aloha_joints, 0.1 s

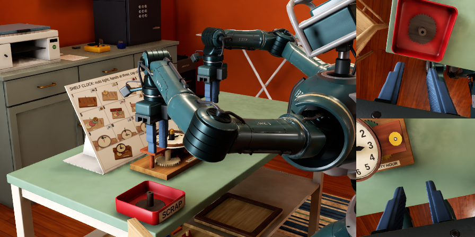R joints 115 32 -94 96 -68 96 -107, 445 -117 196, 1 0 -100, -16 -99 0, 30. L joints 117 65 -95 107 107 -105 35, 404 317 191, 0 0 -100, -15 -99 0, 33. Torso joints 253. Base. Camera -140 1253 604, 44 -85 -30, -89 -46 0
[2.043, 1.136, -1.655, 1.868, 1.868, -1.841, 0.613, 0.30, 2.003, 0.563, -1.643, 1.675, -1.194, 1.684, -1.864, 0.27, 0.253, 0.000, 0.000, 0.000]

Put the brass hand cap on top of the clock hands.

[2.043, 1.133, -1.656, 1.866, 1.868, -1.842, 0.614, 0.30, 1.998, 0.570, -1.646, 1.685, -1.195, 1.683, -1.861, 0.27, 0.253, 0.000, 0.000, 0.000]
